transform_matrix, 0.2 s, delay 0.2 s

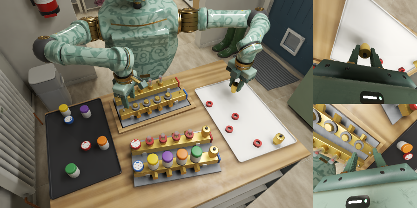R 500 -68 125, 0 0 -100, 90 -44 0, 46. L 436 400 75, 1 0 -100, 87 50 1, 30. Base. Camera 1055 15 767, -63 3 -78, 10 99 -4
right matrix: 0.436 0.900 0.004 0.500 0.900 -0.436 0.002 -0.068 0.004 0.003 -1.000 0.125; gripper: 0.046
left matrix: -0.499 0.867 0.005 0.436 0.867 0.499 0.002 0.400 -0.001 0.005 -1.000 0.075; gripper: 0.030
base: 0.000 0.000 0.000

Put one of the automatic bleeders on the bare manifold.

right matrix: 0.539 0.842 -0.003 0.561 0.842 -0.539 -0.001 -0.161 -0.002 -0.002 -1.000 0.122; gripper: 0.054
left matrix: -0.953 0.303 0.008 0.433 0.303 0.953 -0.002 0.299 -0.008 0.000 -1.000 0.110; gripper: 0.021
